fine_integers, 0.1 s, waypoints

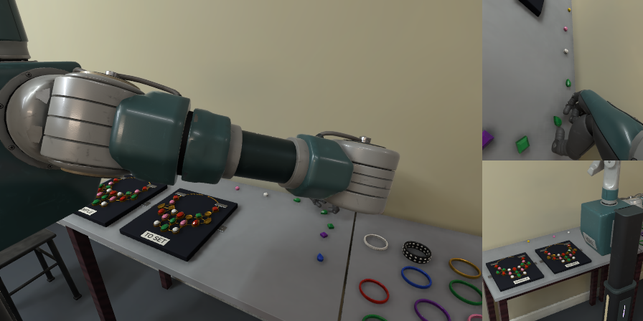R 628 -360 14, 14 -24 -96, 51 85 -14, 16, tips 17 25 107, 17 69 108, 6 44 74, -10 40 66, -21 39 59. Base. Camera -107 -435 491, 82 43 -39, 45 -89 -3
62764,-36008,1385,7567,28226,-2913,1638,1695,2496,10668,1725,6905,10803,626,4364,7411,-970,4008,6609,-2103,3899,5941,0,0,0

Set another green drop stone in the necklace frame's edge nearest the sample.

62773,-35953,694,7546,28257,-2905,1063,1695,2885,10669,1725,6417,10803,627,4365,7422,-984,4069,6563,-2084,3964,5860,-8,-8,3
